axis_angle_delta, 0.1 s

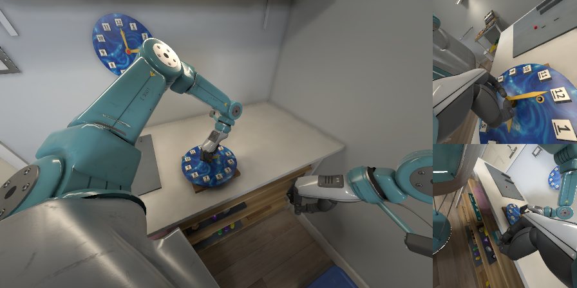R 420 40 143, 0 0 -100, -26 97 0, 0, tips 11 42 121, 22 48 125, 3 51 126. L 419 387 55, -1 4 -100, 98 19 -1, 3, tips 18 -34 107, 19 -57 108, 6 -45 63. Base. Head 47 41. Camera 153 61 504, 52 55 -66, 73 -68 0

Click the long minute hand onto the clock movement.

right position: 0.0 0.0 0.0; thumb: -0.1 0.0 0.0; index: 0.0 -0.1 0.0; middle: 0.0 -0.1 0.0
left position: 0.0 0.0 -0.7; gripper: 0.0; thumb: 0.1 -0.9 -0.4; index: 0.1 0.9 -0.4; middle: 0.0 0.0 0.0
base: 0.0 0.0 0.0
